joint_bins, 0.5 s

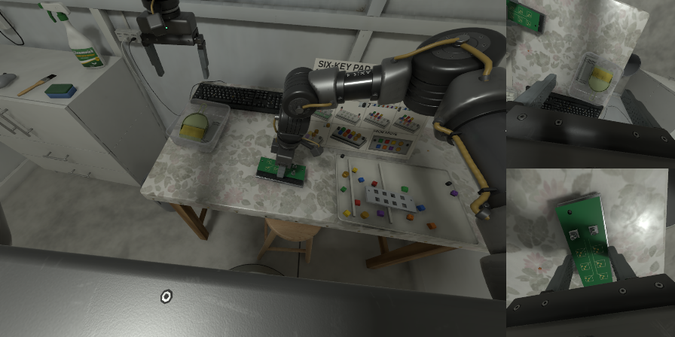R joints 95 6 -112 93 -67 4 96, 504 -55 57, 0 1 -100, -99 16 0, 57. L joints 129 18 -127 80 -75 40 145, 588 234 325, 0 0 -100, 0 100 0, 110. Torso joints 667. Base. Camera 121 6 601, 56 5 -83, 10 -100 0

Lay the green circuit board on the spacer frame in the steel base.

125 128 126 126 130 125 126 114 128 128 128 128 128 128 128 255 128 128 128 128
